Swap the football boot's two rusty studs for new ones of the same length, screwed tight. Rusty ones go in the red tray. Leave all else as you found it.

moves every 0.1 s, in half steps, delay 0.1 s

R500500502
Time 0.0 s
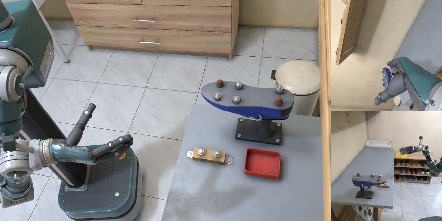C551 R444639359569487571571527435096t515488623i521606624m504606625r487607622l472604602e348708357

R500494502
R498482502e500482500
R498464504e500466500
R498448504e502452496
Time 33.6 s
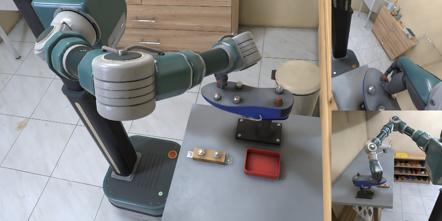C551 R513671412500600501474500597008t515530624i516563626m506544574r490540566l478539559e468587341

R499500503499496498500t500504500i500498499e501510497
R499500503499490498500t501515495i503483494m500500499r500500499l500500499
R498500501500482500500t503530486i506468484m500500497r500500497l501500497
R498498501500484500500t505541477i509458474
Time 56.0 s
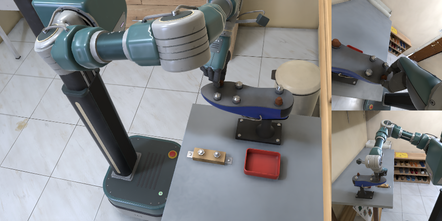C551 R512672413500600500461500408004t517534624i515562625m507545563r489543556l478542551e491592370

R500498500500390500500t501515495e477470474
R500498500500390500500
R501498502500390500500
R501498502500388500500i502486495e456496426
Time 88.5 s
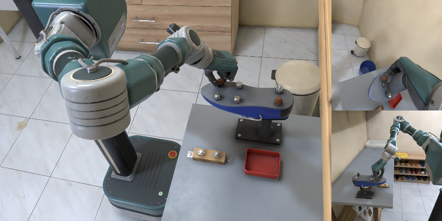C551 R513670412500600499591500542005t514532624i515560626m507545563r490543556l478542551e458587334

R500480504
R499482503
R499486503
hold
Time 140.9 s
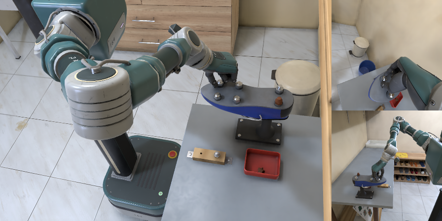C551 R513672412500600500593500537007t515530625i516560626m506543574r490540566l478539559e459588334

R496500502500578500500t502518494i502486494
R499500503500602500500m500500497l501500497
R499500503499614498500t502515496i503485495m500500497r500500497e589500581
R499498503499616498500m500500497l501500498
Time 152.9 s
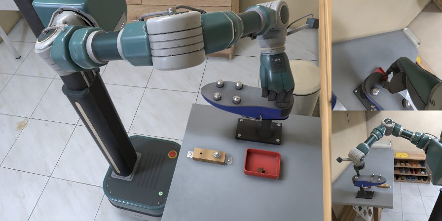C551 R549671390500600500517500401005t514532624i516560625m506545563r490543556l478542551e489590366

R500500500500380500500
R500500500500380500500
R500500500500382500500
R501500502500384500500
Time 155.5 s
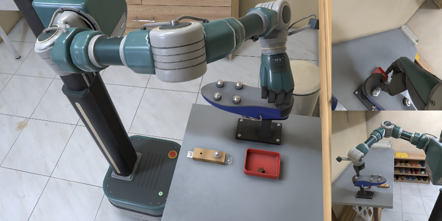C551 R550671390501600500491500400015t515525624i515568625m506543572r490541564l478540558e490595366

R497500504500618500500l500500501
R497500504500618500500
R497500504500618500500e518542538
R497500504500618500500e512528530
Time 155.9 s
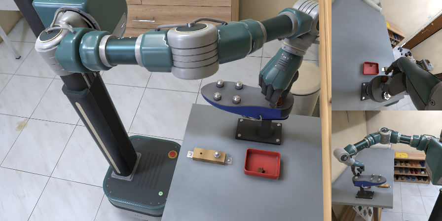C551 R550671390501600500421500438016t515525624i515568625m506544574r490540566l478540559e496605375

R499498503499616498500
R498498501499616498500
R497500499502618499500
R497500499502618499500
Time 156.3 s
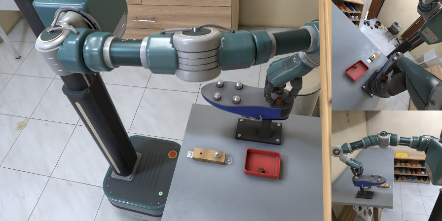C551 R550671390500600499401501514016t515525624i515568625m506544574r490541566l478540559e497610376

R496500502501618497500e460490406
R497498504501618497500
R497496504501618497500
R496498502501618497500
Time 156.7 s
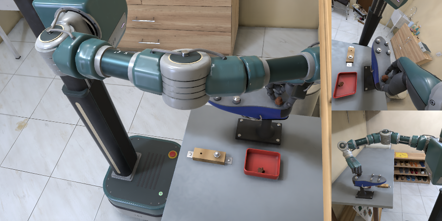C551 R550672390500600499443501582016t515525624i515568625m506544574r490541566l478540559e489609359

R498498501501618497500
R497498504501614497500
R497498504503596496500
R497496506502572495500
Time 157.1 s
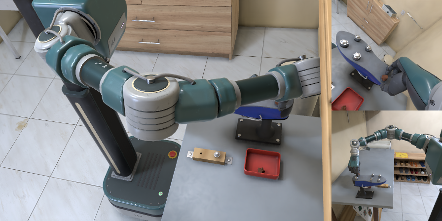C551 R550671389499600499520501598016t515525624i515568625m506544574r490541566l478540559e474603341

R497498504500540496500
hold
hold
hold
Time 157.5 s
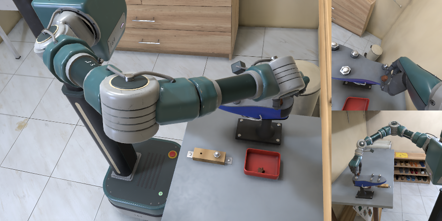C551 R550671390500600499551500586016t515525624i515568625m506544574r490541566l478540559e468597338

R497498504
R497498504500500500500
Rt500503500i500498500
R497498504500504500500t500505500i500496500
R497498504500506500500t500505500i500495500
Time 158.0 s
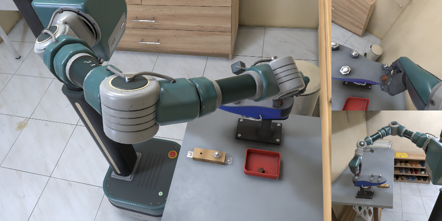C551 R550671390500600500551500586015t515526624i515568625m506544574r490541566l478540559e468597337

R497498504t500505500i500495500
Rt500504500i500495500
Rt500504500i501495500
R497500504500494500500t500499500i501495500
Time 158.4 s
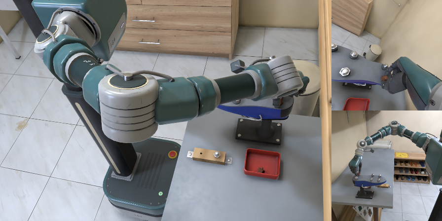C551 R550671390500600500553500585007t515531625i515563625m506544574r490541566l478540559e468596337

R497500504500476500500t501505499i501495499
R497500504498450501500t501510497i501490497m500500497r500500497l501500498
R498500501498420501500t502516495i502487495
R497500504498396501500i502486495m500500497r500500497l501500497
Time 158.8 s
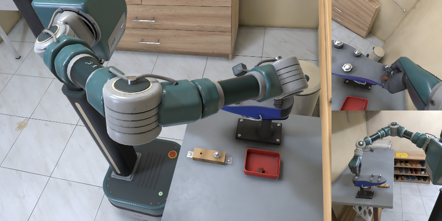C551 R550671390500600499539500592005t515532624i515561626m506544573r490541566l479540559e470600338

R497500504500384500500t501515496i503484495m500500497r500500497
R497500504498380501500m500500497l500500498
R497500504499380503500t500514496m500500497r500500497l500500498
R497500504499380503500
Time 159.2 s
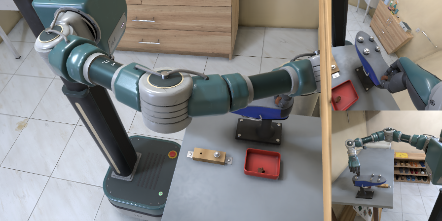C551 R550671390501600500466501594004t516533624i516561626m507544569r490540562l479540556e484608351

R496500502498380501500m500500497r500501497l500501498
R495500503496380500500
R496500502496380500500m500500497r500501497l500501498e530490586
R496500502496380502500
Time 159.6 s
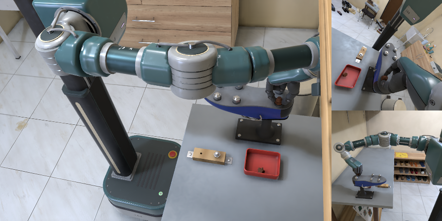C551 R550671390501600501408501539004t515533625i516560626m507544566r490541559l478541554e495611371

R496498500496380500500t501515495m500501497r500501498l500501498
R496500500497380499500
R497500499497380499500
R498500501497380499500i502486495r499501499
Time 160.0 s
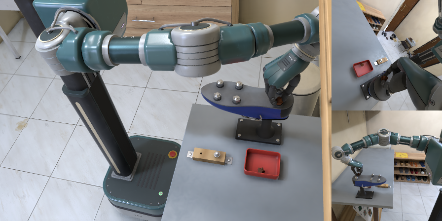C551 R549671390500600500409500459005t516532625i516560626m507545563r490542557l478542551e497605377

R498500501497380499500e480448472
R498500501498380501500
R499500498498380501500
R500500500498380501500
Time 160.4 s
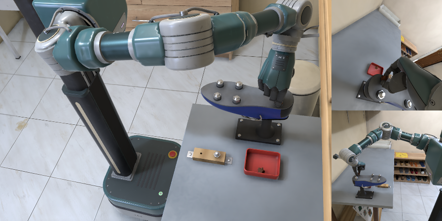C551 R549671390500600500468500405005t516533624i517560626m507545563r489543556l478542551e493595371

R500500500500382500500
R500500500500382500500e448472428
R498500501500382500500
R499500503500382500500
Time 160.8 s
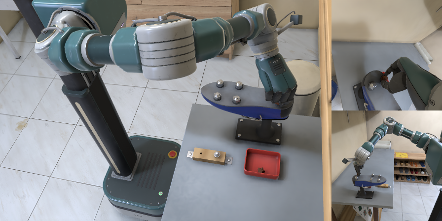C551 R549671390500600500548500412005t515532624i517560626m507545563r489543556l478542551e484588358

R499500503500382500500
R499500503500384500500
R499500503500402500500e446524438
R499500503500428500500e462528455
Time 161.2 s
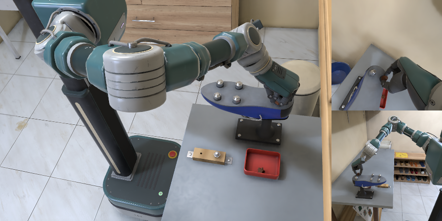C551 R549671390500600499597500475005t516533624i517560626m507545563r489543556l478542551e471588343

R499500503502460499500
hold
hold
hold
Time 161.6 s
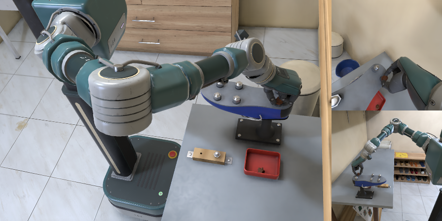C551 R550671390501600499600499509005t515533624i516561626m507545563r489543556l478542551e466591338

Rt501507498i501492498
R498500501500502500500t501500500i500500501
Rt500499500i500501500
R499500503500506500500t500498500i500501500
R499500503500524500500t500498500i500502499
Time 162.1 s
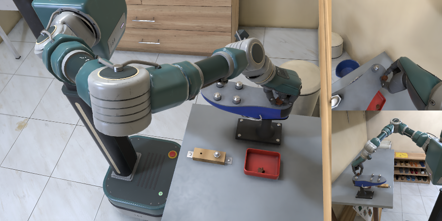C551 R549671390501600500600499508007t516532624i516562627m507545563r489543556l478542551e466592337

R499498503500548500500t500497500i500503500
R497498504500580500500t500494500i499506499m500499504r500500503l501498502
R497498504500604500500t500496500m500499506r500499504l500499503e556488558
R497500504499616498500i499503499r500498507l501498506
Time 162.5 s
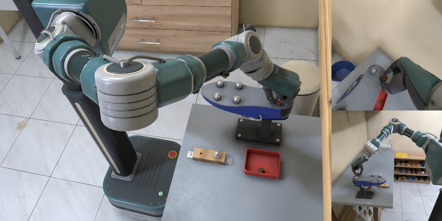C551 R549671390500600500597500477012t515528624i516565626m507545563r489543556l478541551e470591341

R499498503497618499500m500500506
R497498504498618501500m499500506r500501504l500500502
R497498504500620500500r500500502l500500502
R497500504500620500500i500499500r500500502
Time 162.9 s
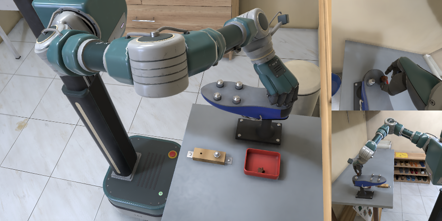C551 R549671390501600500552500414015t515526624i515569625m507544571r490541563l478539557e483591355

R497500504500620500500m500500501r500499502
R497500504500618500500l501500501e541536567
R497500504500618500500l501500501
R497498504500618500500
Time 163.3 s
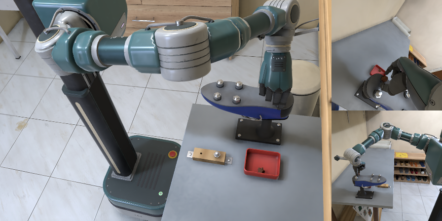C551 R549671390501600500472500404015t515526624i516568625m506543574r490541565l478539559e492597368

R497500504501618502500
R496500502500616500500
R497500504500616500500e512536526
R498498501499616498500
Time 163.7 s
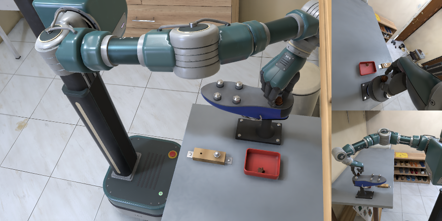C551 R549671390500600500411500454015t515526624i516568625m506543574r490541566l479539559e497607376

R499498503501618497500
R498500501501618497500e485516451
R497500499502618499500
R498500501502618499500
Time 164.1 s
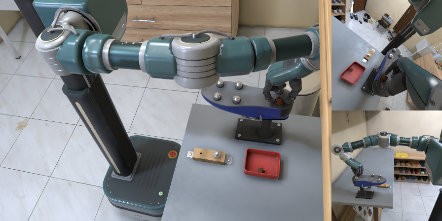C551 R550671390501600499406501533015t515526624i516568625m506543574r490541566l479539559e496611372

R496500502501618497500
R496498502501618497500e436480394
R496496502501618497500
R497498504501618497500
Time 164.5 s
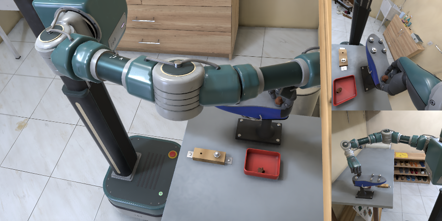C551 R550671390500600499459501591015t515526624i516568625m506543574r490541566l479539559e485608353

R497498504501614497500
R497498504501596497500
R497498504501572497500
R498498505501540497500
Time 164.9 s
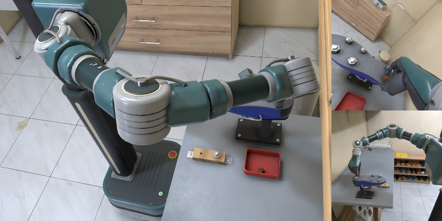C551 R550671390499600499534501594015t515526624i516568625m506543574r490541566l479539559e471601339

hold
hold
hold
R496500502499496498500t500505500i500496500
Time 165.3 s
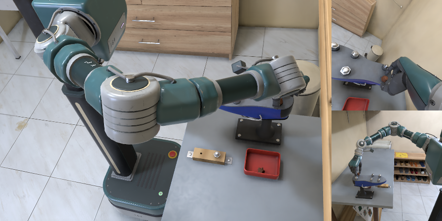C551 R550671390500600500550500587015t515526624i516568625m506543574r490541566l479539559e468598337

R496502500499492498500
R498502501500492500500t500505500i500496500
Rt500504500i500496500
R499498503500498500500t500504500i500496500
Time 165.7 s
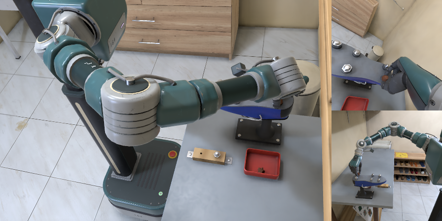C551 R550671390500600500547500588009t515530624i516565625m506543574r490541566l479539559e469599337

R496498502497494499500t500504500i500496500
R496498502499476498500t500502499i500498499
R499500503500452500500t500507498i501492498m500500499r500500499l500500499
R499500503499420503500t501511496i502487496m500500497r500500497l500500497
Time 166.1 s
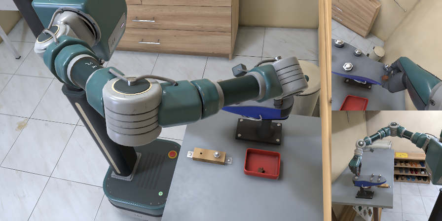C551 R550671390501600499541500591006t515533625i515563626m506544574r490541566l479539559e469600338

R499500503498396501500t500513496i502485495l501500497
R497500504498386501500i502484495m500500497r500500497e582532585
R497498504498384501500m500500497r500500497l501501498
R497498504498382501500m500500497l500500498
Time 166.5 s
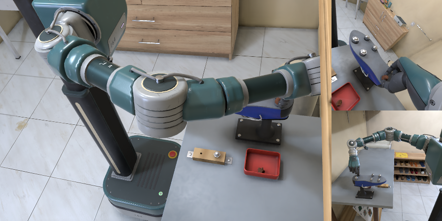C551 R550671390501600500478501598004t516534624i515562625m506544571r490540563l479539556e481607348

R496500502499382503500t501513496m500500497r500500497l500500498
R496500502498382501500m500500497r500501497l500500498
R495498503496382502500
R494498501496382500500t500513496m500500497r500501497l500501498
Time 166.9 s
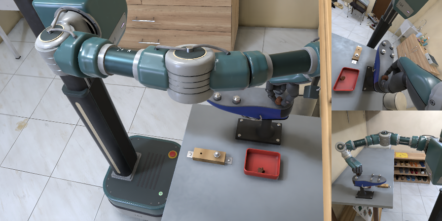C551 R550671390501600501415500552004t516534624i515561625m506544567r490541560l479540554e494611368

R496498500496382500500
R496498500496382500500i502487495m500500497r500501498l500501498e505466527
R496498500496382502500
R497498499498382501500
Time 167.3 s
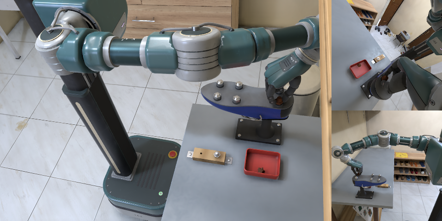C551 R549671390501600500404501474004t515533624i515561625m506544564r490542557l478541552e497607377

R497498499498384501500
R497498499498384501500
R497498499498384501500
R497498499500384500500e464450449
